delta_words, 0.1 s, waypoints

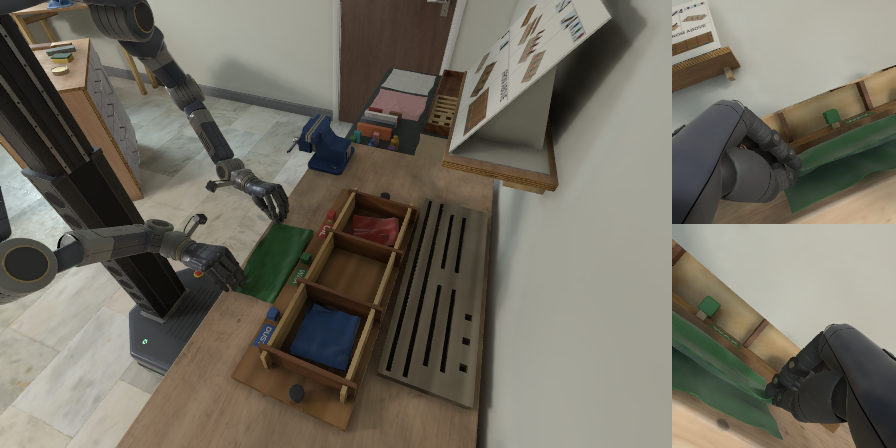R -226 686 446, 64 68 -35, 64 -73 -24, 0, tips 12 44 124, 23 47 124, 4 52 128, -12 47 121, -28 49 109. L -161 687 648, 47 63 -62, -62 73 27, 0, tips 14 -42 125, 23 -50 126, 5 -49 125, -13 -47 121, -28 -49 109. Base. Camera 720, 1 74 68, 100 -1 0

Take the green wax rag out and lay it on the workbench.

R left 3 down 5 away 2 tipright 1 open 1t505520491i497491496m500490495r500500500l500500500 L left 4 down 4 away 1 cw 1 tipright 1 open 1t503479491i497511495m500506497r500500500l500500500 B500500500
